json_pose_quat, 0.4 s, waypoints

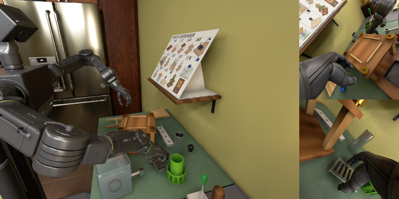R 596 -221 20, 6 1 -100, 98 18 6, 62, tips 13 2 105, 20 76 105, 5 76 105, -8 34 56, -18 33 50. L 493 99 208, 0 0 -100, -87 50 0, 23, tips 13 -21 105, 20 -57 105, 5 -57 105, -9 -34 56, -18 -32 50. Base. Camera 412 -735 549, 26 90 -36, 96 -29 -2
{"right": {"position": [0.596, -0.221, 0.020], "rotation": [0.020, 0.639, 0.768, 0.022], "gripper": 0.062, "thumb": [0.013, 0.002, 0.105], "index": [0.020, 0.076, 0.105], "middle": [0.005, 0.076, 0.105], "ring": [-0.008, 0.034, 0.056], "little": [-0.018, 0.033, 0.050]}, "left": {"position": [0.493, 0.099, 0.208], "rotation": [0.003, 0.500, -0.866, 0.000], "gripper": 0.023, "thumb": [0.013, -0.021, 0.105], "index": [0.020, -0.057, 0.105], "middle": [0.005, -0.057, 0.105], "ring": [-0.009, -0.034, 0.056], "little": [-0.018, -0.032, 0.050]}, "base": [0.000, 0.000, 0.000]}

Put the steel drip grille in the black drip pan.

{"right": {"position": [0.596, -0.222, 0.019], "rotation": [0.023, 0.638, 0.769, 0.024], "gripper": 0.053, "thumb": [0.013, 0.006, 0.105], "index": [0.020, 0.072, 0.105], "middle": [0.005, 0.071, 0.105], "ring": [-0.009, 0.033, 0.055]}, "left": {"position": [0.493, 0.100, 0.208], "rotation": [0.002, 0.498, -0.867, 0.002], "thumb": [0.013, -0.022, 0.105], "index": [0.020, -0.058, 0.105], "ring": [-0.009, -0.034, 0.055], "little": [-0.018, -0.033, 0.050]}}
